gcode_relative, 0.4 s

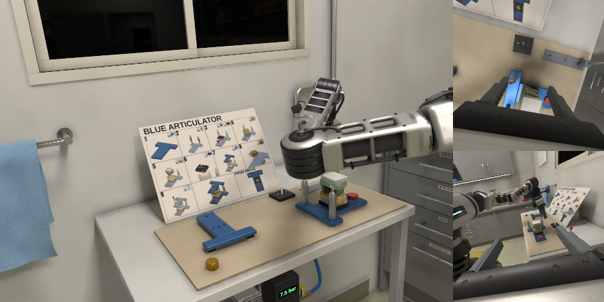R 342 -116 270, 0 99 -15, 100 1 6, 110. L 437 285 148, 25 3 -97, 13 -99 0, 79. Base. Camera -372 860 474, 90 -34 -28, -38 -92 -8

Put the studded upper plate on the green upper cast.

T2 G91 G1 X60.7 Y30.1 Z-38.5 A0.7 B-4.4 C0.8 S79.4
